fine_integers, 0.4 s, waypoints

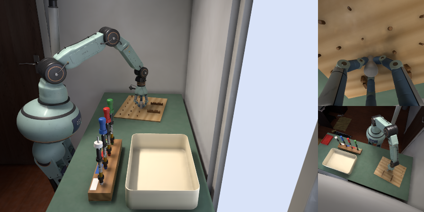R 449 364 37, 0 0 -100, 86 50 0, 15, tips 0 -15 145, 13 7 146, -15 9 146. Base. Camera 525 -1290 776, 3 91 -41, 100 -2 3
44913,36371,3734,15637,27208,16,1546,0,-1525,14499,1300,656,14573,-1494,889,14580,0,0,0

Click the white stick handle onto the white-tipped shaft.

44924,35729,10441,15637,27207,14,1723,0,914,13002,-1893,-974,11975,1733,-1017,11947,-1,4,0
